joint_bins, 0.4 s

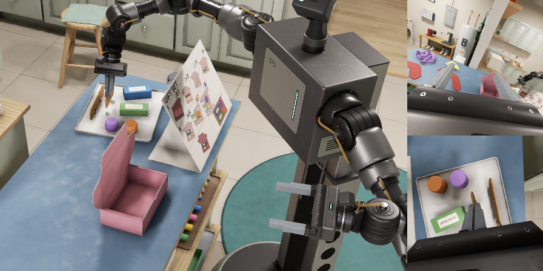R joints 78 77 -97 73 -56 25 -147, 485 -596 89, 23 36 -90, 84 -54 0, 2. L joints -6 59 65 128 -65 22 -79, 431 443 480, 79 -61 -7, -60 -79 15, 87. Torso joints 792. Base. Camera 1000 1155 1365, -37 -69 -62, -91 42 7

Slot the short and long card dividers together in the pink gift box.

139 139 150 153 112 159 163 1 171 165 39 113 192 141 170 60 128 128 128 128
